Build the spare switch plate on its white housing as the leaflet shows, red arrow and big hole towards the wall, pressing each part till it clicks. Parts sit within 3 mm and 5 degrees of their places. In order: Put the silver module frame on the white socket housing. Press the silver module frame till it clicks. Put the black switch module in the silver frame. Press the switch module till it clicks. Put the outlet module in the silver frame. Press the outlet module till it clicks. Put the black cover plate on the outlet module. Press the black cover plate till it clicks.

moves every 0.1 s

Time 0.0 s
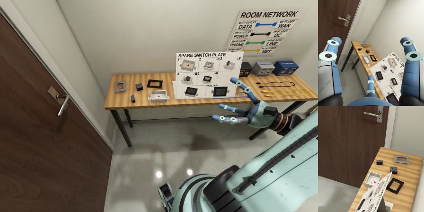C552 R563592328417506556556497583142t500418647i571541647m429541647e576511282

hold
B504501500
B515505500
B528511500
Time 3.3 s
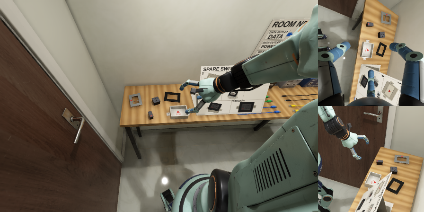C552 R536611350459584534523473594101t500438647i549529647m451529647e545504263

R460524529515500475500
R457526530517494479500
R458526530514488484500
R457527530511484488500
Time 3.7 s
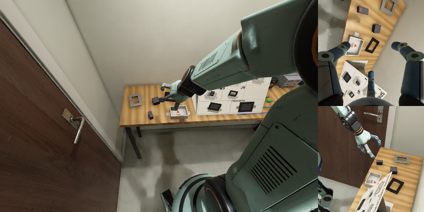C552 R518622363483584551503448586107t500438647i553531647m447531647e543506275

R457527531506484491500
R456526531500484494500
R457526530493484496500
R458526531488486495500
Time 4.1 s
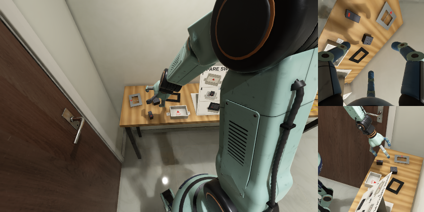C552 R500634377479585547477448582107t500438647i553531647m447531647e534514296

R459526532483492494500
R459527532480497493500
R459529532478502492500
R461528532479507491500
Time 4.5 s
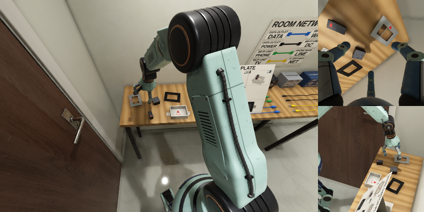C552 R482646390487597519468478592107t500438647i553531647m447531647e521533317

R465525529484508491500
R469523525489506492500
R476520519493503495500
R485518512
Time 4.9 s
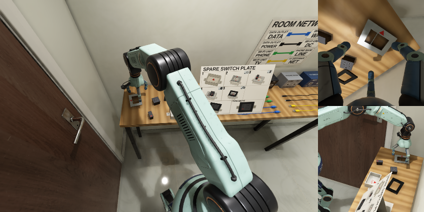C552 R469657400500600500475500597107t500438647i553531647m447531647e509561331

R493511506500500500500
hold
hold
R500499501
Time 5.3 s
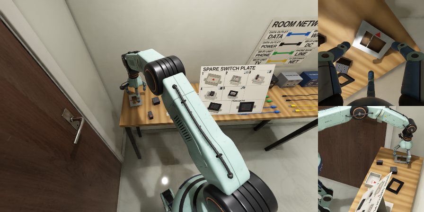C552 R467659402500600499475501597107t500438647i553531647m447531647e507565332

hold
hold
R499502499
R497505497
R494509494
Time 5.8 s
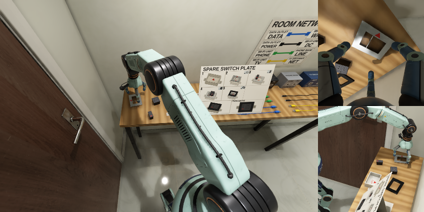C552 R466660401500600500475500597107t500438647i553531647m447531647e507566332

R492511492
R493514492
R494516493
R497515496
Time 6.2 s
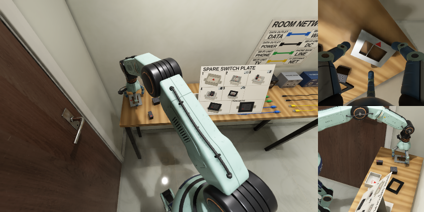C552 R463666398500600500475500597107t500438647i553531647m447531647e505567331

R499512498
R500506500
hold
R500500500
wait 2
R500501500
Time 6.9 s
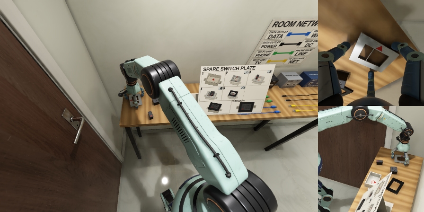C552 R463670398500600500475500597107t500438647i553531647m447531647e504569332

R500503500
R500504500
R500504500
R500504500
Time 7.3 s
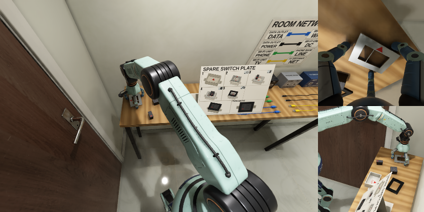C552 R463671398500600500475500597107t500438647i553531647m447531647e504570332

R500504500
R500500500
hold
hold
hold
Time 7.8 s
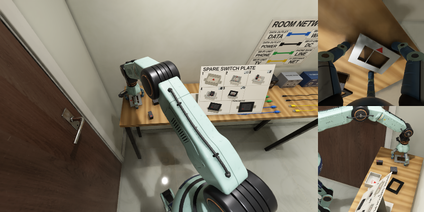C552 R463671398500600500475500597107t500438647i553531647m447531647e504570332

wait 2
Rt500503500
Rt500507500i497498500m503498500
hold
Rt500503500i497498500m503498500
Ri496498500m504498500
Ri496498500m504498500
Rt500496500i496498500m504498500
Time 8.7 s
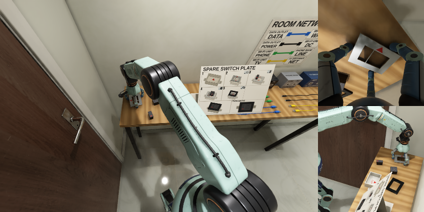C552 R463671398500600500475500597096t500444647i548528647m452528647e504570332

Ri496498500m504498500
Ri496498500m504498500
Rt500502500i499499500m501500500
Rt500506500i495497500m505497500
Rt500508500i493496500m507496500
Rt500506499i492496499m508495499
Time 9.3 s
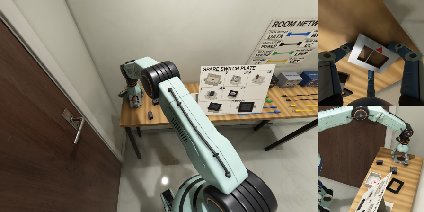C552 R463671398500600500475500597092t500445647i547526647m454526647e504570332

Rt500505499i492496499m508496499
hold
Rt500504500
Rm508497500
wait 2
R500495500
R500489500
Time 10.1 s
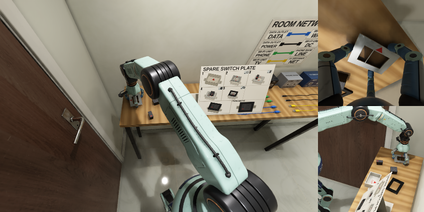C552 R463670398500600500475500597090t500446646i546526646m454526647e504570332

R501484500501502500500
R504480499501506500500
R514477494500513500500
R527477489499520501500
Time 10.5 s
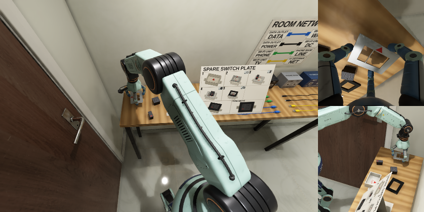C552 R468661396500600501489499599090t500446646i546526646m454526647e506561330

R543484483500530501500
R554493479500538500500
R556498478499542500500i492498500
R557499478499546500500
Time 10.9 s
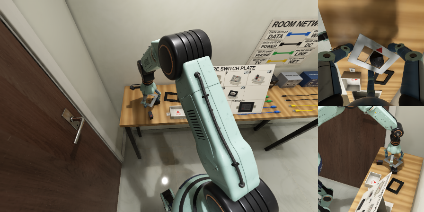C552 R490658387499600501547500588090t500446646i546526646m454526647e518544325

R557499478499547500500
R558500477499547499500
R558500477499545499500
R556499478499541500500
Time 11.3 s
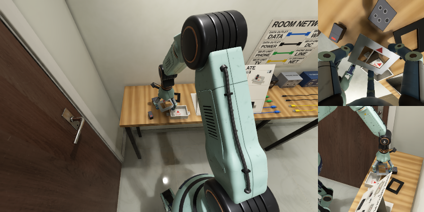C552 R516658377499600501593501537091t500446647i546526646m454526647e530533320

R551499480499533500500m509498499
R545501482500524499500
R533503487500514499500
R522504492499507499500
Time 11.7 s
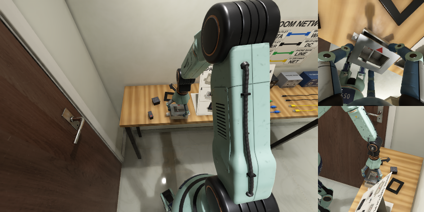C552 R534659370499600501600501505091t500446647i546527647m455527646e539528317

R511503496
hold
hold
hold
